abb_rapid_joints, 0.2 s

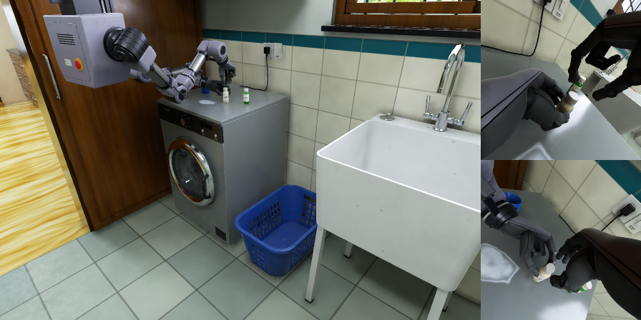R joints 39 -12 90 -4 -92 -11, 639 -163 968, 0 0 -100, 97 25 0, 34, tips 15 22 124, 23 71 126, 5 71 125, -11 40 66, -27 37 60. L joints 49 -18 42 52 -61 -2, 644 -146 902, -33 -83 -45, -93 37 -1, 22, tips 14 -30 123, 22 -68 125, 5 -66 124, -11 -40 64, -27 -38 58. Torso joints 421. Base. Camera -658 -1254 1384, 69 54 -48, 60 -80 -3
T_ROB_R: MoveAbsJ [39.0,-12.4,89.6,-3.6,-92.2,-11.1], vmax, fine, tool0;
T_ROB_R: g_MoveTo 34.0;
T_ROB_R: Set_thumb [14.9,22.4,124.5];
T_ROB_R: Set_index [22.7,71.4,125.6];
T_ROB_R: Set_middle [5.0,71.4,125.4];
T_ROB_R: Set_ring [-11.3,40.0,65.8];
T_ROB_R: Set_little [-27.0,37.2,59.7];
T_ROB_L: MoveAbsJ [48.9,-18.5,41.8,52.4,-61.2,-2.3], vmax, fine, tool0;
T_ROB_L: g_MoveTo 21.7;
T_ROB_L: Set_thumb [14.5,-30.1,123.1];
T_ROB_L: Set_index [22.3,-67.6,125.1];
T_ROB_L: Set_middle [5.0,-66.0,124.1];
T_ROB_L: Set_ring [-11.4,-40.1,63.9];
T_ROB_L: Set_little [-27.1,-37.9,58.1];
Set_torso [420.6];
Set_base [0.0,0.0,0.0];

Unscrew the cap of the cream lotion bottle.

T_ROB_R: MoveAbsJ [39.1,-13.6,88.3,-4.8,-91.3,-11.4], vmax, fine, tool0;
T_ROB_R: g_MoveTo 33.8;
T_ROB_R: Set_thumb [14.7,22.8,124.7];
T_ROB_R: Set_index [22.7,71.0,125.7];
T_ROB_R: Set_middle [5.0,70.9,125.4];
T_ROB_R: Set_ring [-11.8,39.7,65.6];
T_ROB_R: Set_little [-26.8,37.2,59.3];
T_ROB_L: MoveAbsJ [48.3,-18.5,42.2,52.3,-61.2,-2.6], vmax, fine, tool0;
T_ROB_L: g_MoveTo 4.8;
T_ROB_L: Set_thumb [23.4,-80.5,89.8];
T_ROB_L: Set_index [19.3,-35.0,110.6];
T_ROB_L: Set_middle [5.0,-38.0,109.7];
T_ROB_L: Set_ring [-11.4,-40.2,60.9];
T_ROB_L: Set_little [-27.1,-37.9,56.4];
Set_base [0.2,-0.2,0.0];
